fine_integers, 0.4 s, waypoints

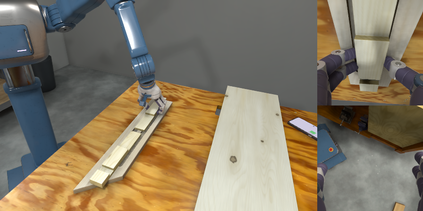R 514 -397 211, 24 33 -92, 88 -47 6, 126, tips 0 -75 146, 12 74 147, -12 74 147. L 523 437 39, -17 31 -93, -83 -56 -3, 35, tips 0 27 146, 12 -25 147, -12 -25 147. Camera 1152 16 532, -69 49 -53, 56 83 4
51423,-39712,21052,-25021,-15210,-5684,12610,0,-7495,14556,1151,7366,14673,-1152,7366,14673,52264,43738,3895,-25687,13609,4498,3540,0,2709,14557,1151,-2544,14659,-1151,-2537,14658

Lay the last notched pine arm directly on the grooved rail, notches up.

51452,-39695,21002,-25034,-15215,-5660,12610,0,-7487,14559,1152,7360,14675,-1151,7360,14675,52313,43758,4151,-25685,13613,4501,5144,0,3962,14565,1151,-3815,14660,-1151,-3775,14669
